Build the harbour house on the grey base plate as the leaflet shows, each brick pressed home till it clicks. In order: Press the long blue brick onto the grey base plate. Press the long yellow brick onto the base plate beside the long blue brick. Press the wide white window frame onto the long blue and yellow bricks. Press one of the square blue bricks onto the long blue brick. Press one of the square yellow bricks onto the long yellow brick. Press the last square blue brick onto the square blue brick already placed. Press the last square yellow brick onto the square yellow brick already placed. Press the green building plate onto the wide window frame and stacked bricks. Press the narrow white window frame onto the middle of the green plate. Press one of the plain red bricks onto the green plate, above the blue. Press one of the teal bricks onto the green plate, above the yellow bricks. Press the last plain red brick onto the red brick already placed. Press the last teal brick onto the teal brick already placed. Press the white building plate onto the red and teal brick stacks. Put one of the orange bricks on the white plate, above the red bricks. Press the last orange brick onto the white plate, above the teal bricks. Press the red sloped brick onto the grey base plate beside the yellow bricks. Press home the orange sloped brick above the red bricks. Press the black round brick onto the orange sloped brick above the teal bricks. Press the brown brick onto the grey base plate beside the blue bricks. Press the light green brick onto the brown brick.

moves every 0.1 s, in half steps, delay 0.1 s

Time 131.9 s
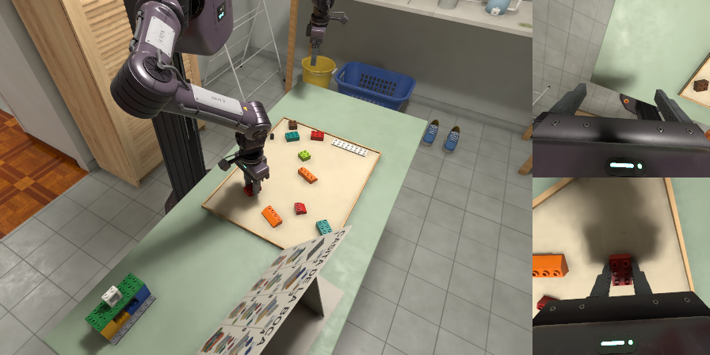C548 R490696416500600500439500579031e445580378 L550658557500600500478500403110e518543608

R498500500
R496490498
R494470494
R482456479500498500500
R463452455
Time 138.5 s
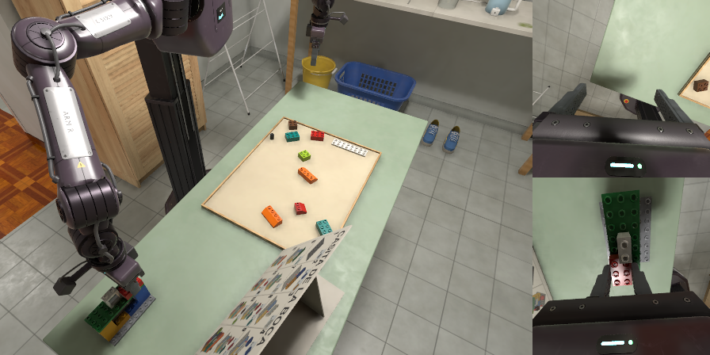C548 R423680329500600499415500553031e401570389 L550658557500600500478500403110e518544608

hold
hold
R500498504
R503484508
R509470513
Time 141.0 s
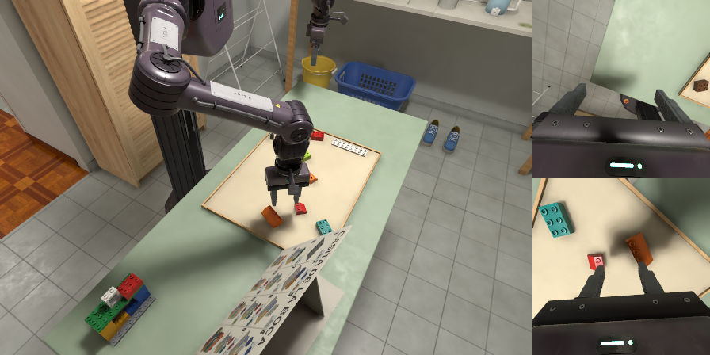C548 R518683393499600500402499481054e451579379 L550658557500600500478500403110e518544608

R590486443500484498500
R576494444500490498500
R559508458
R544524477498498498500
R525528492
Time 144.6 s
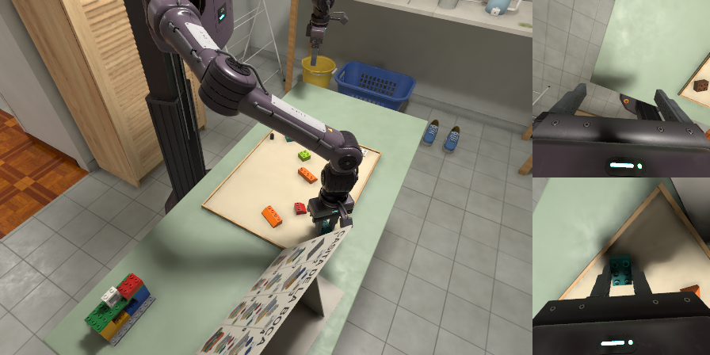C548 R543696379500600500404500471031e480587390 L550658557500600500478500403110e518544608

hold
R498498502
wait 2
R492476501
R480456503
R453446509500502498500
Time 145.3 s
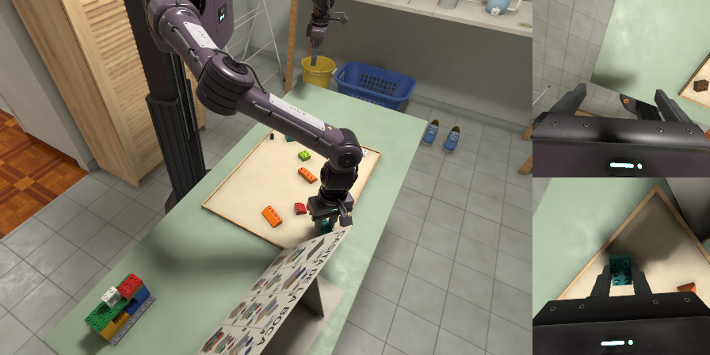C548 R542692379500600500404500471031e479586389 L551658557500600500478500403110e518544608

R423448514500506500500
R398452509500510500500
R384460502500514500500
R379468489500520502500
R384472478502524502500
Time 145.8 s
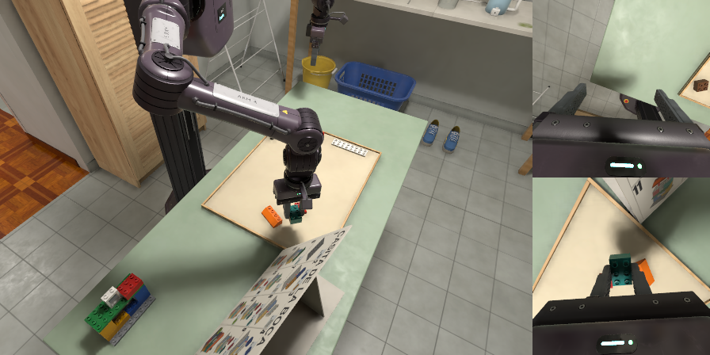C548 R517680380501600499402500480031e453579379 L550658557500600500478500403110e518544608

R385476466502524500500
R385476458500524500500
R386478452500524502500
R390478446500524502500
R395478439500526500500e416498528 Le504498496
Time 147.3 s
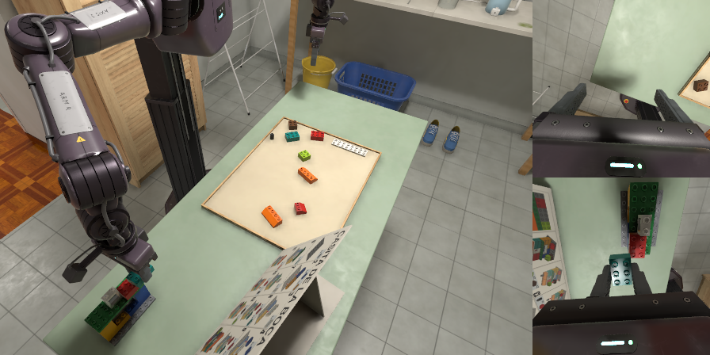C548 R431665327500600501412500548031e400569390 L550658557500600500478500403110e518543608

R429496435498508500500
R440498450498504500500
R451504465
R464510479498502502500
R477512490
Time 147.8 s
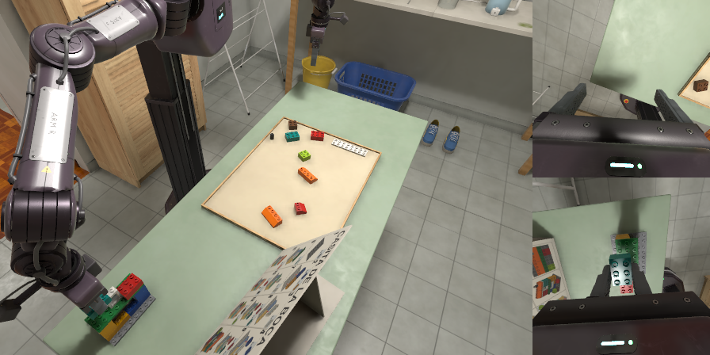C548 R414666313500600500415500553031e411571384 L550658557500600500478500403110e518544608

R490508497
hold
hold
hold
R498498504
R498500504
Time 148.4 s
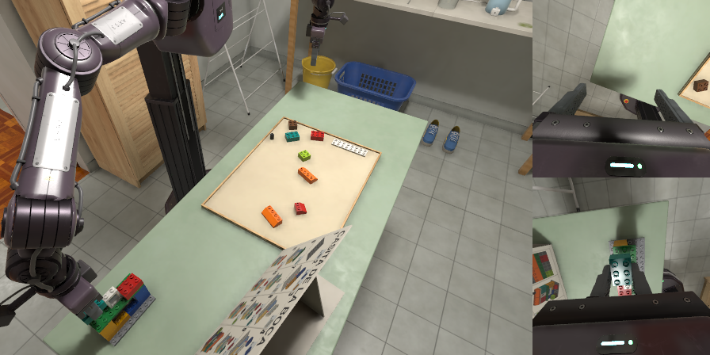C548 R412667312500600500416500554031e413572383 L550658557500600500478500403110e518544608

R498516502500498500500
R498534500
R500540502
R500538504
R498526506
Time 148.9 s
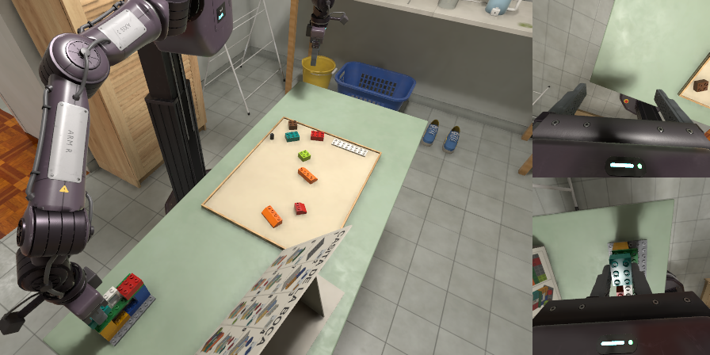C548 R413675312500600500415499553031e415574382 L550658557500600500478500403110e518544608

R500512506
R500506504
R500504504
R500502504
R498502504
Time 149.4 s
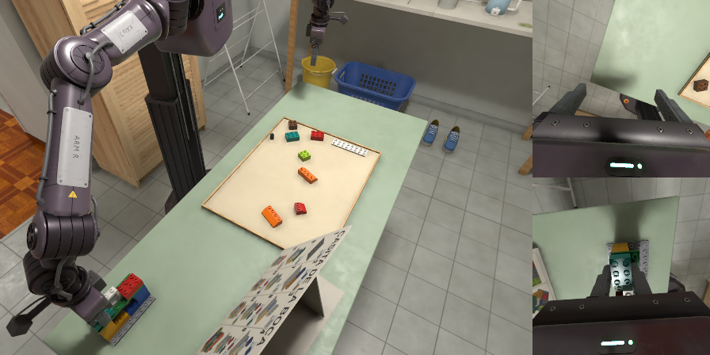C548 R413679312500600500415500553031e416575382 L550658557500600500478500403110e518544608

R498506502
R498510502
R498516502
R498522502
hold
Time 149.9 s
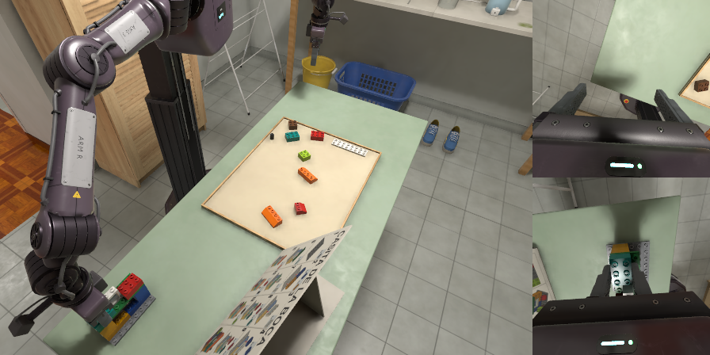C548 R413680312500600499415500553031e417575382 L551658558500600500478500403110e518543608

hold
R498508504
R498502504
R498500504
hold
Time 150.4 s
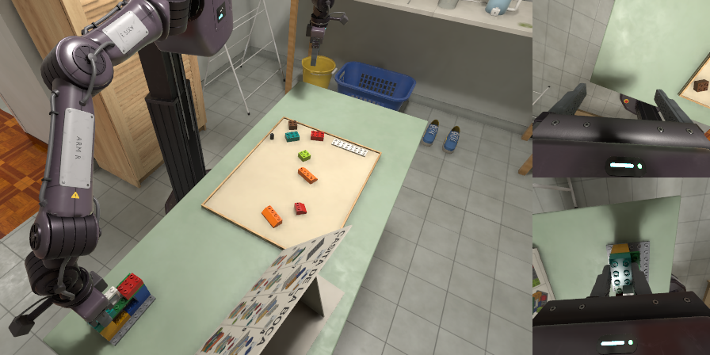C548 R413680312500600500415500553031e416575382 L550658557500600500478500403110e518544607

hold
R498498502500500500500
hold
hold
hold
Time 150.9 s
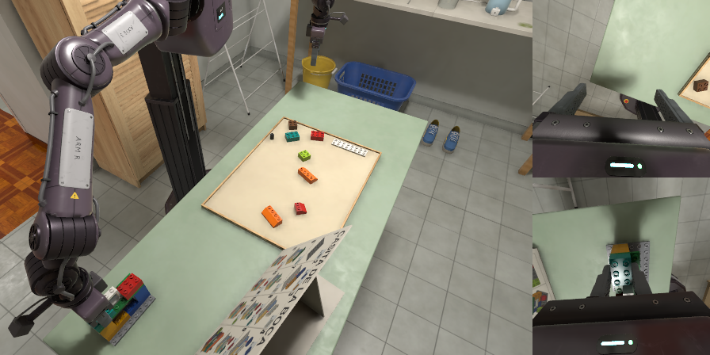C548 R413680312500600500415500553031e416575382 L550658557500600500478500403110e518544608

R500498504500500500523
hold
hold
hold
R498496502
hold
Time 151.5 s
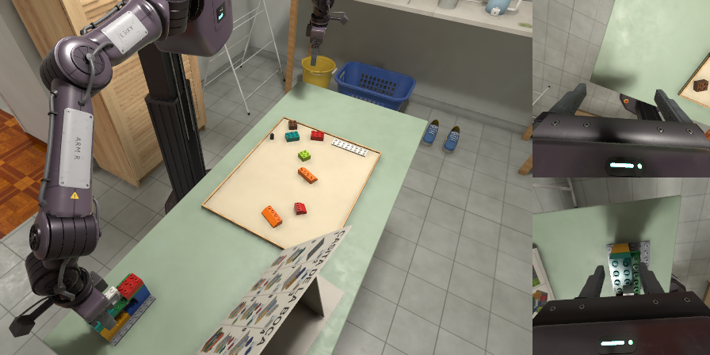C548 R413680312500600500415500553054e416575382 L550658557500600500478500403110e518544608

hold
R498482504
R500462506
R516448527502498500500
R536442552502496500500
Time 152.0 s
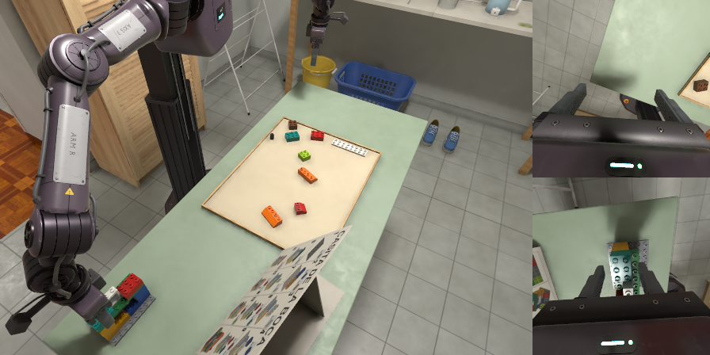C548 R413675313500600500415500553054e411572384 L550658557500600500478500403110e518544608

R553450572500490500500
R567468589500484500500
R575486595500478498500e450488534
R575498597500474498500e466498525
R575504597502468500500e479498516
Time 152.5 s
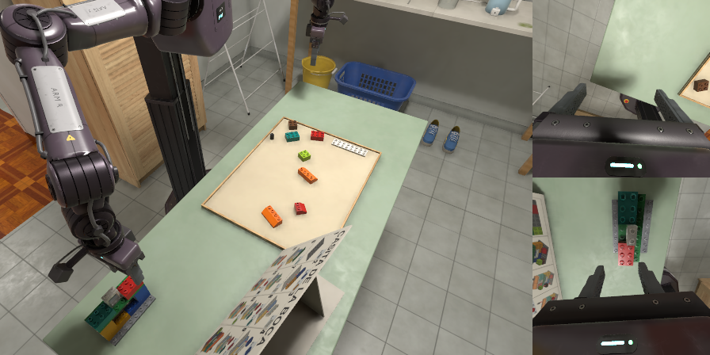C548 R431666335500600499408500540054e395566394 L550658557500600500478500403110e518544608

R575508599502464500500e492496507
R575510599502462500500
R575510599500462500500e508504493
R575510597500460498500e517510487
R575508597502460498500e525510480
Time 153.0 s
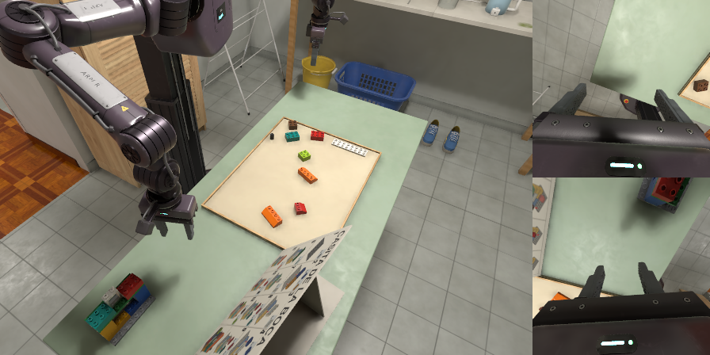C548 R450668359499600499400499509054e395565394 L550658557500600500478500403110e518544608

R573508597502462500500e534510473
R573510597500462500500e552514466
R575510597500460500500e560522464
R575510597502460500500
R573510597502462500500
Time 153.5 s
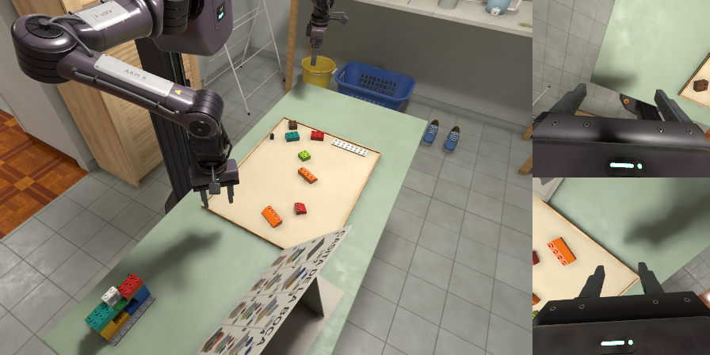C548 R474671388500600500406500467054e410571385 L550658557500600500478500403110e518544608

R573508597500462500500
R575508597500462500500
R575508597500462498500
R573510597500460500500e628532491
R573510597500460500500e637530506
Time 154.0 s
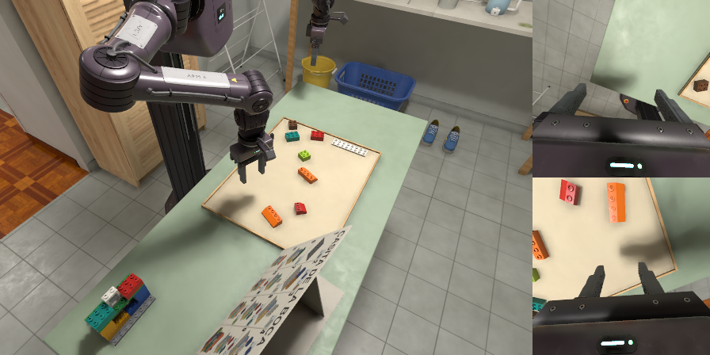C548 R495674415500600500424500435054e441580378 L551658557500600500478500403110e518544608

R575508595500462500500
R573508597502462500500e633522534
R573508599502460498500e632508549
R575508597500460498500e631494561
R573510595500464500500e622496573
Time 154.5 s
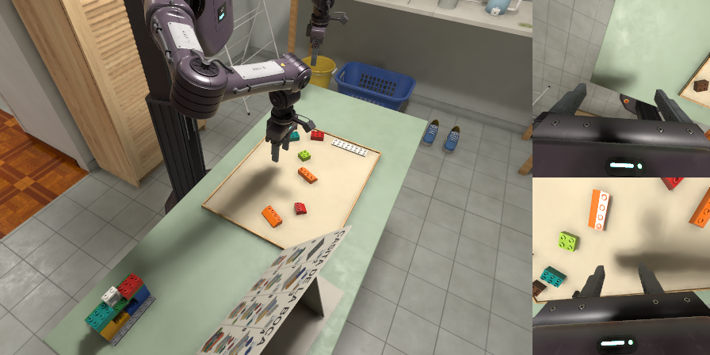C548 R515677439500600500451500413054e471584385 L551658557500600500478500403110e518543608

R573510595500466500500e606504581
R573510595502472498500
R571512593502478498500
R564514586500484500500
R556516574500488498500
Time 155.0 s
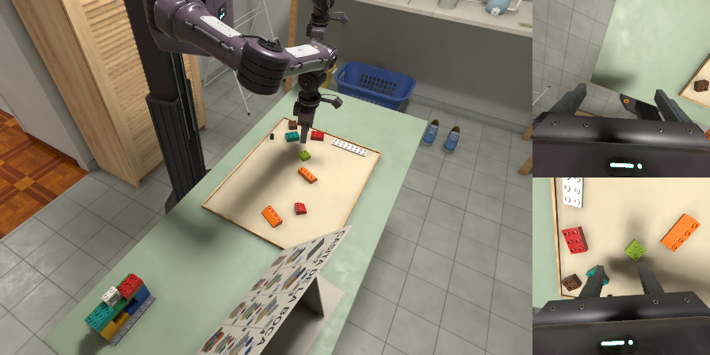C548 R536680465500600500478500402054e499585407 L551658558500600500478500403110e518543608

R545518561
R535520546
R522520528500498500500
R511520515
R504512506
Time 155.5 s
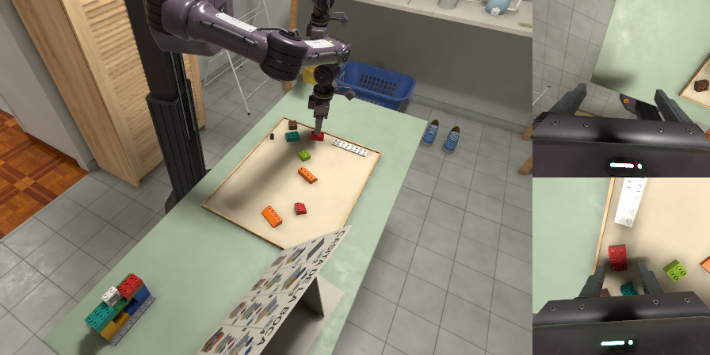C548 R548686480499600499484499401054e509589425 L551658558500600500478500403110e518543608

R500504502
hold
hold
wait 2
R498498496
R498498494
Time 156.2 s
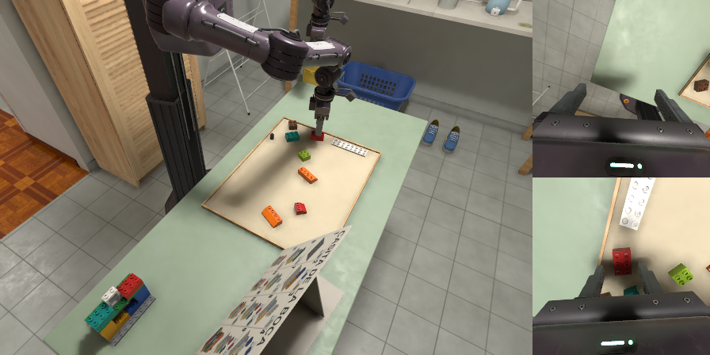C548 R549688481500600500484499401054e509590426 L551658558500600500478500403110e518543608

hold
hold
hold
R496510498
R496522498
R496530498
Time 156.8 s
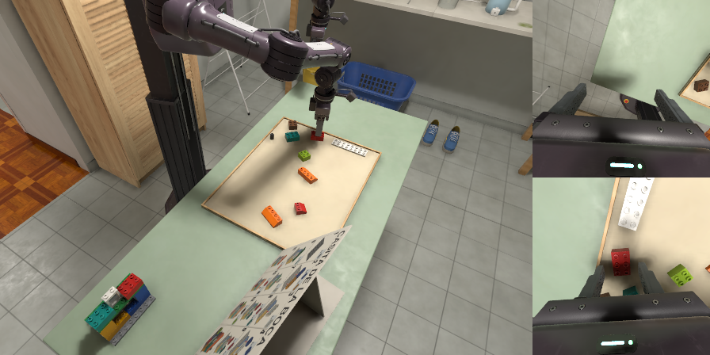C548 R549689481500600499484499401054e509591427 L551658558500600500478500403110e518543608

R496530500
R498520500
R498510498
R498506498
hold
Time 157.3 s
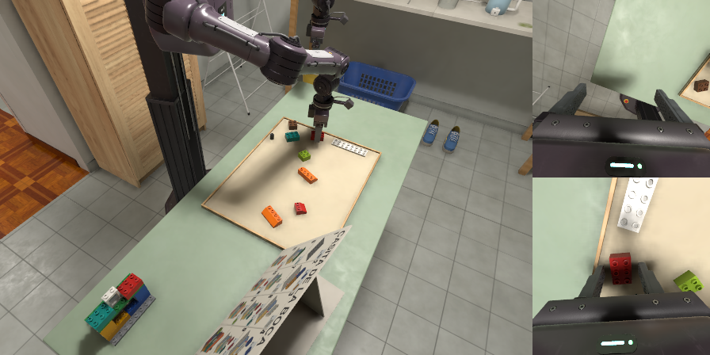C548 R549695481500600499485499401054e509594428 L551658558500600500478500403110e518543608

hold
hold
R498498498500502500460
R498498498500502500460
R496498500502500500460
R496498500502500498460
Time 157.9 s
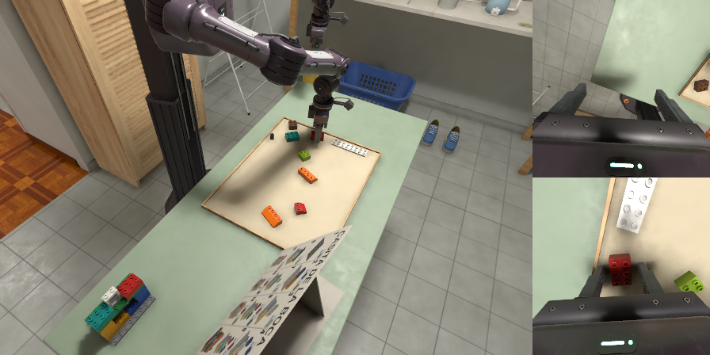C548 R549696481499600499484499401050e509594428 L551658558500600500478500403110e518543608

R498498498500500498465
hold
hold
hold
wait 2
R494478494
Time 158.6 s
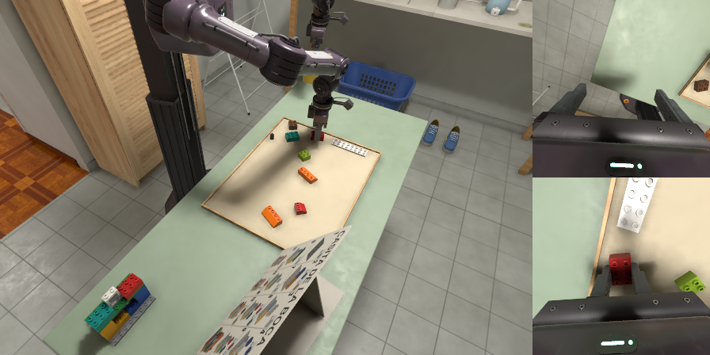C548 R549696481500600500484500401031e509594428 L551658558500600500478500403110e518543608

R487456487
R469446464500504500500
R449448439500508502500e473468428
R434456419500514502500e455470411
R423466407500522500500e437482404
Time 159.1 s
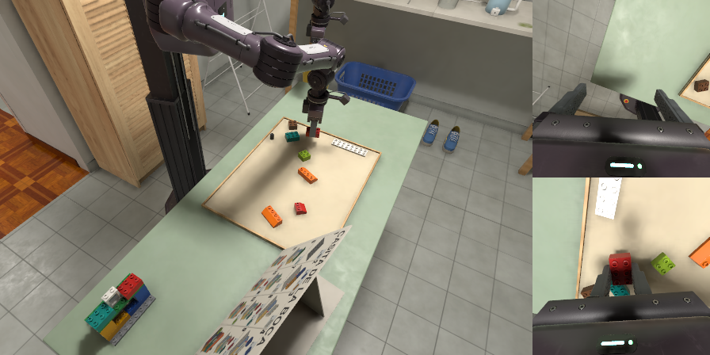C548 R541684471500600500480500402031e505588416 L551658558500600500478500403110e518544608

R421474403500530500500e425484407
R419480404500536502500e422470417
R419484406500542502500e414464424
R421486405500544500500
R421486403500544500500
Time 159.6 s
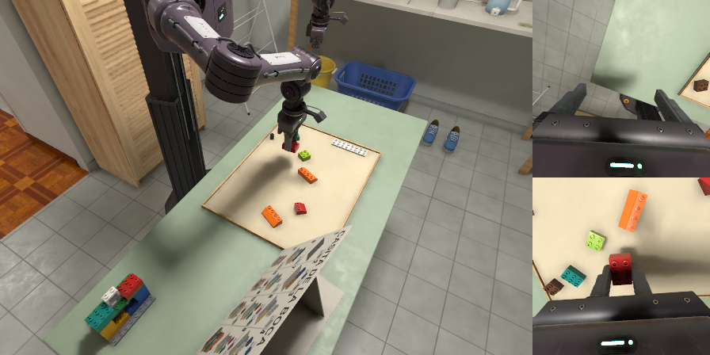C548 R519678445500600500448500414031e483581391 L550658557500600500478500403110e518543608

R419486404500544502500
R419486404500544502500
R419486404498544500500
R419486404498544500500
R419486404500544500500
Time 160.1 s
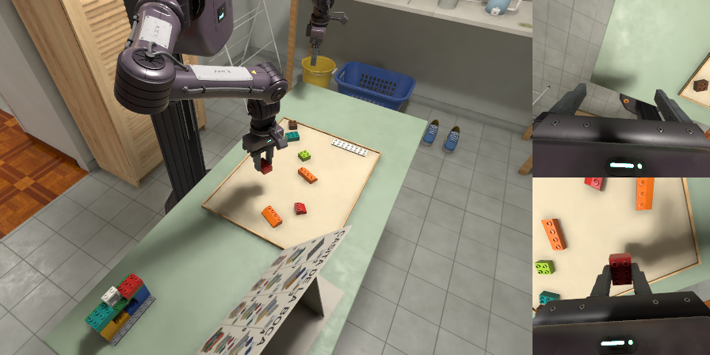C548 R497674418500600500417500444031e445577378 L550658557500600500478500403110e518544608

R419486404500544500500
R421484403498544500500
R421484405498544502500
R421486405500544502500e409492541
R421486405500544500500e419498544
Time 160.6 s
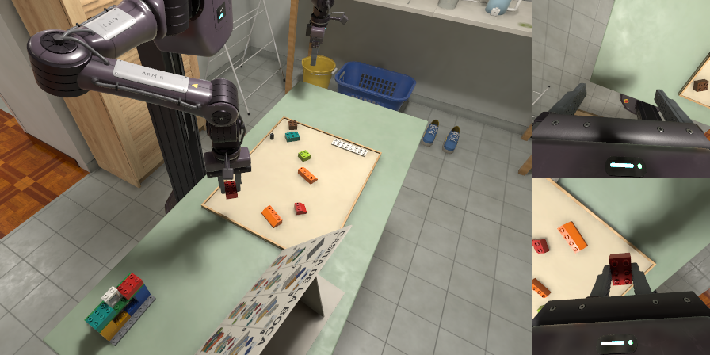C548 R472670388500600500401500487031e404573387 L550658557500600500478500403110e518544608

R421486405500544500500e441488538
R419486406500544500500e458472531
R421484405498544500500e472472524
R421484405498544500500e481476517
R421484405498542500500e495474508
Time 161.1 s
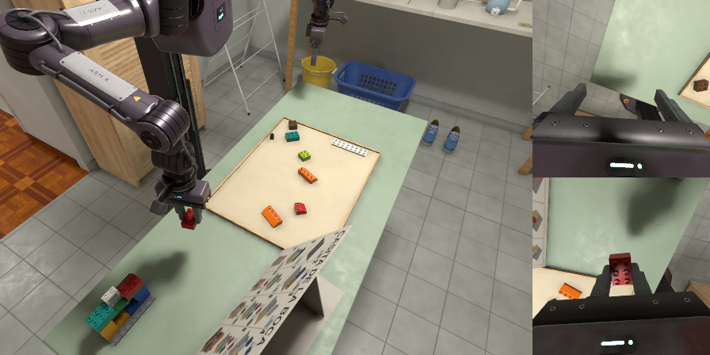C548 R452666364500600500403500526031e393569395 L550658557500600500478500403110e518544608

R421488407498534500500
R423490409500526500500
R430492417500520500500
R439498428498512502500
R450504441498506502500
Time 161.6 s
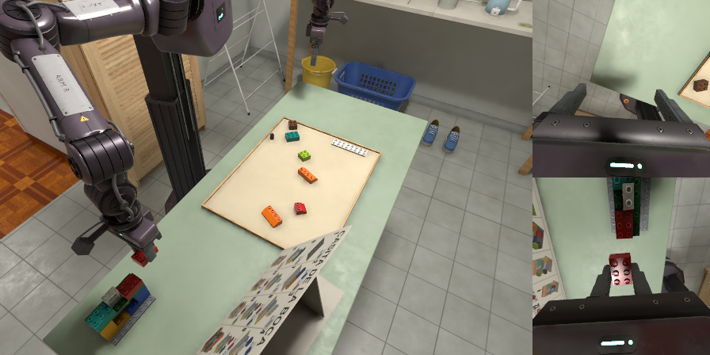C548 R430664337500600500414500552031e394564395 L550658557500600500478500403110e518544608

R461508457
R474512472498502500500e513510489
R483514483e509514491
R492508495
hold
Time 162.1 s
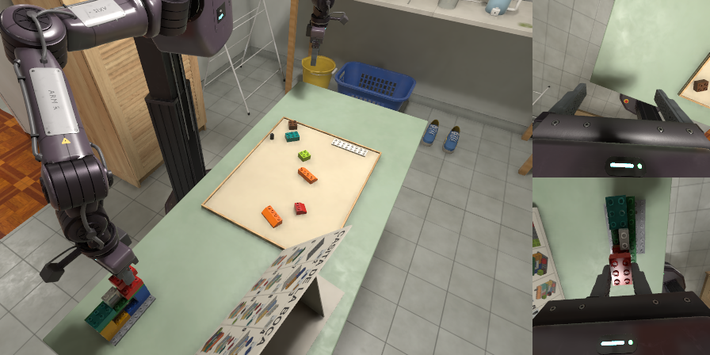C548 R423667329500600500415500553031e398566392 L550658557500600500478500403110e518544608

hold
hold
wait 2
R500498504
R500498506
hold
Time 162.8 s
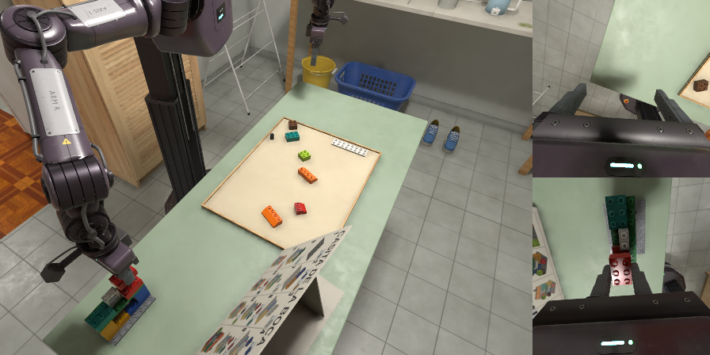C548 R424668330500600500415500553031e397566392 L550658557500600500478500403110e518544608

hold
R498516502
R498534502
R498528500
R496514498
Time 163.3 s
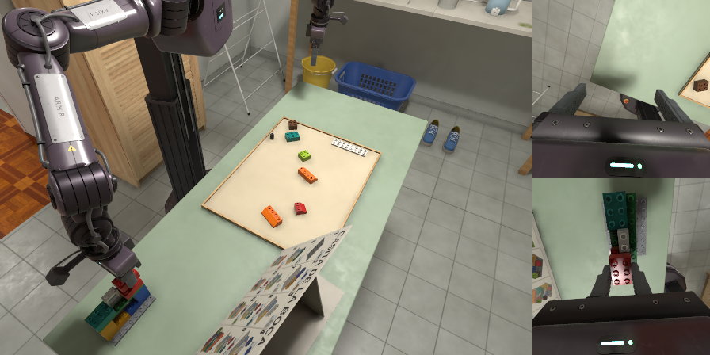C548 R424672330500600500415500553031e399567391 L550658557500600500478500403110e518544608

R496506500
R498504502
R498502502
R498502500
R498506500
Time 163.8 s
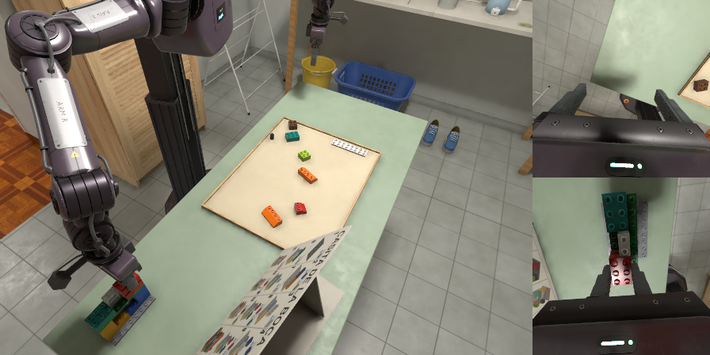C548 R423674329500600500415500553031e400568390 L550658557500600500478500403110e518544608

R498512502
R498518502
R498522502
R498518502
hold
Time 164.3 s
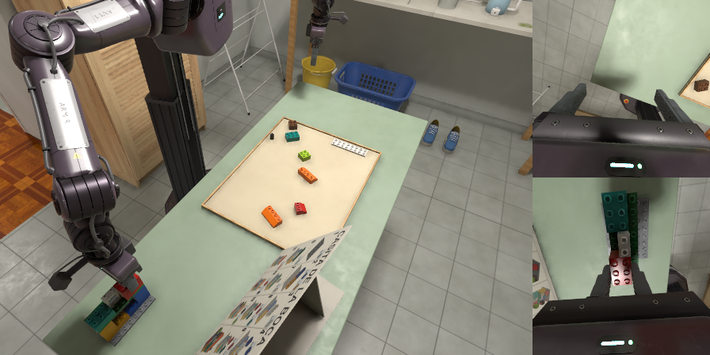C548 R423675329500600499415500553031e401568390 L550658558500600500478500403110e518544607

R498510502
R498504502
R498502502
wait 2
R498498502
hold
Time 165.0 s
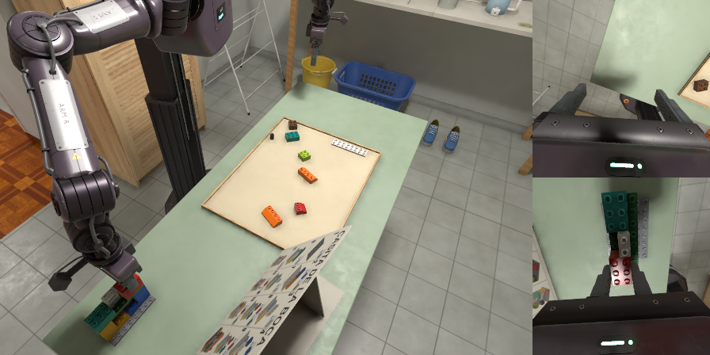C548 R423675329500600500415500553031e400568390 L550658557500600500478500403110e518544608

hold
hold
R498498502500500500523
hold
hold
hold
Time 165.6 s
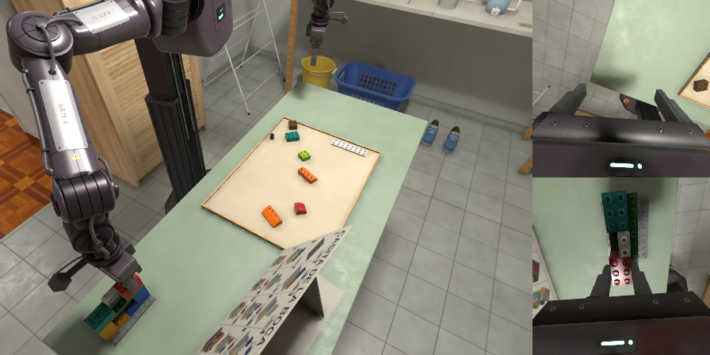C548 R423675329500600500415500553031e400568390 L550658557500600500478500403110e518544608

hold
hold
hold
R500482506
R505464512
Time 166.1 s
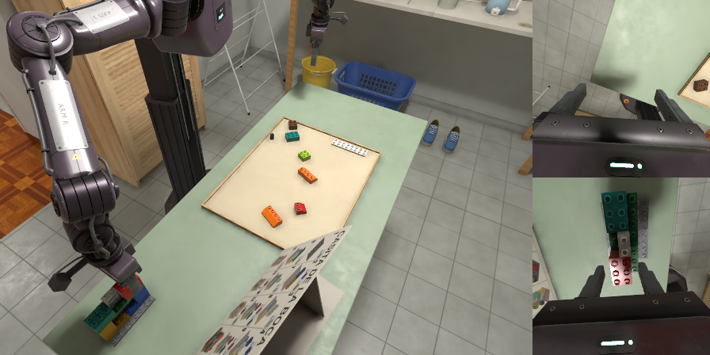C548 R423675329500600500415500553054e400568390 L550658557500600500478500403110e518544608

R521460537
R541466567500502500500
R557480588500506500500e466498527
R563492600500510500500e470506524
R568502603500512500500e481506515
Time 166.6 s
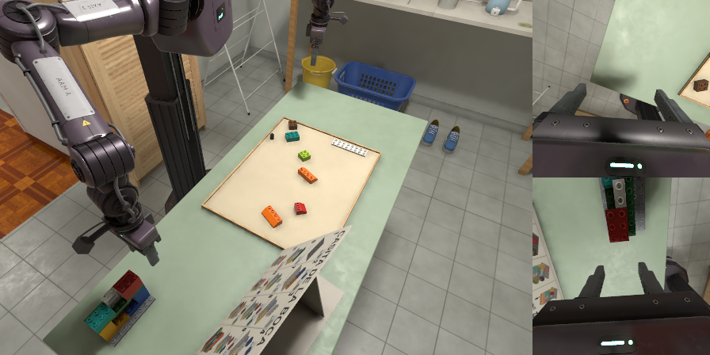C548 R436667348500600499418500557054e391565397 L550658557500600500478500403110e518544608

R570506605502516500500e492508505
R570508605502518498500e500510498
R568510605502518498500e507514491
R566512606502518500500e521518480
R568510603500520500500
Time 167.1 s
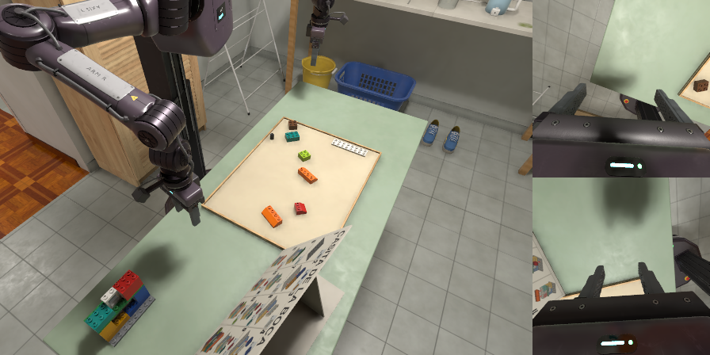C548 R456670377500600500428500570054e392569396 L550658557500600500478500403110e518544608

R568510603500520500500
R566512606500520500500
R566512606502520500500
R568510603502520500500
R568510603500520500500
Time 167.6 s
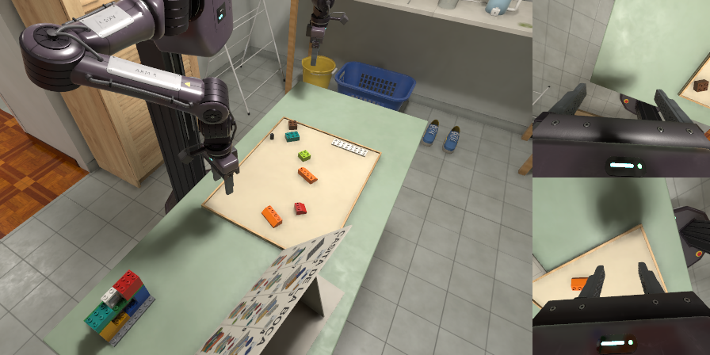C548 R475673405500600500443500582054e412573384 L550658557500600500478500403110e518544608

R568510603500520500500
R568510603500520500500
R568510603500520500500e660528492
R568510605500520498500e663522512
R568510605500518498500e657524531
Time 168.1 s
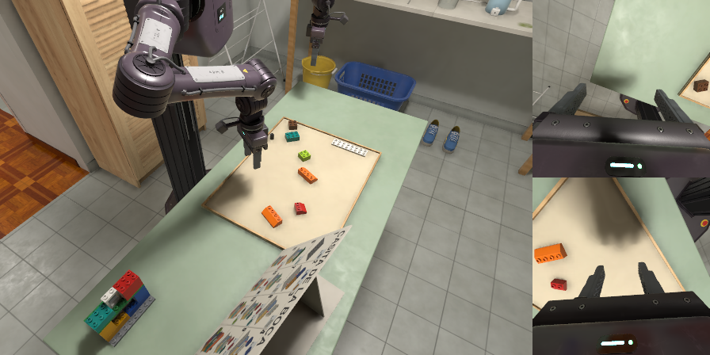C548 R494676434500600499459501591054e454581379 L551658557500600500478500403110e518544608

R566510606502518500500e646526550
R566510606502520500500e641510566
R566512604500518500500e630508579
R566514602500514498500e608516584
R559516594502510498500e584520582
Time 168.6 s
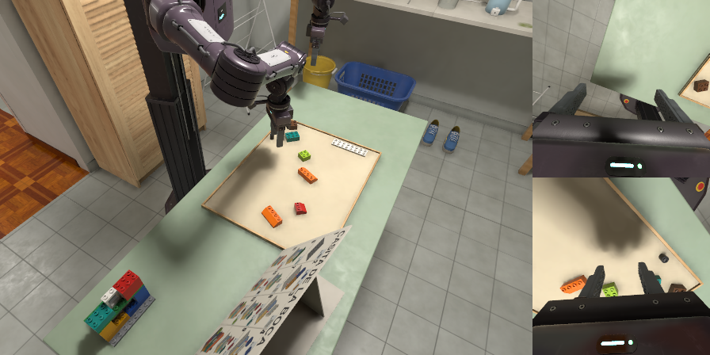C548 R512680459499600499473500596054e485584393 L551658558500600500478500403110e518544608

R552516580
R541518565500502500500
R532520550
R520522533
R511520517
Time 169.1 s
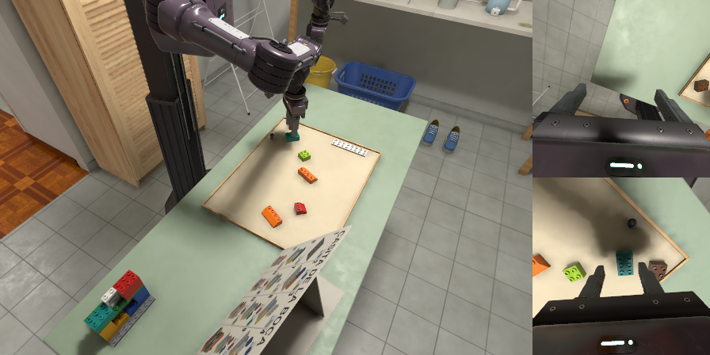C548 R525685479499600499477500597054e502590413 L551658558500600500478500403110e518544608

R502514506
hold
hold
hold
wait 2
R498498498
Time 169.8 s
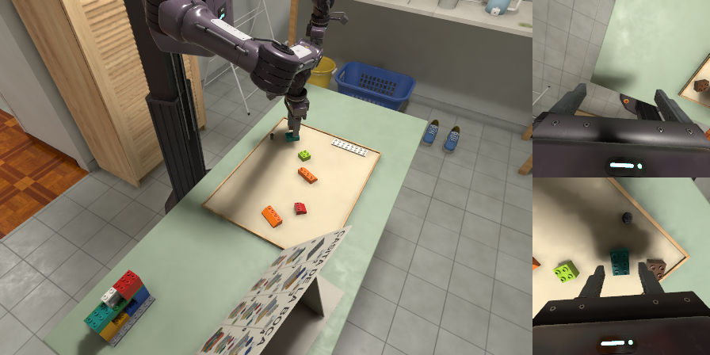C548 R526688480500600500477500597054e504592416 L551658558500600500478500403110e518544608

R498498496
hold
hold
hold
R498510498
R498522498500502500500
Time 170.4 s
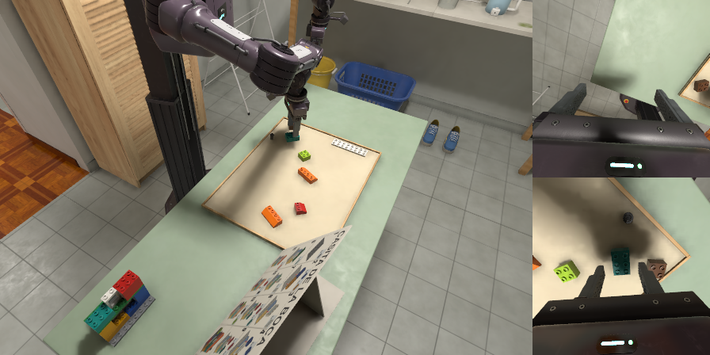C548 R526688480500600500477500597054e503592415 L551658558500600500478500403110e518544608

R498530498
R498530496
R496522498
R498510498
R498504498
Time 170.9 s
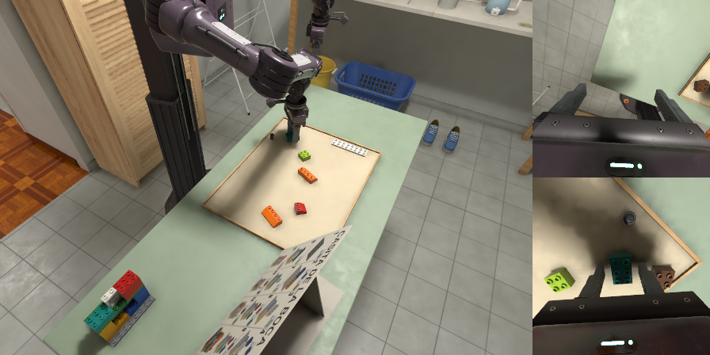C548 R526695480500600500478500598054e503596417 L551658558500600500478500403110e518544608

hold
R498500500
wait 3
R498498498500500500460
R498498498500500500460
R498500498502500498460
hold
